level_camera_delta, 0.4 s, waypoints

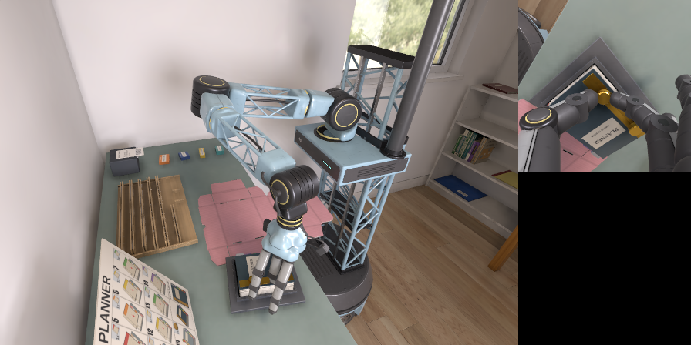R 82 634 480, -2 100 -5, -53 -5 -85, 14, tips 0 -21 175, 30 99 175, 0 17 178, -30 95 176. Base. Camera 717, 2 55 84, 100 -3 0

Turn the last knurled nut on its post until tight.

R500500500500538500486t500514495i500500500m500480492r500500500
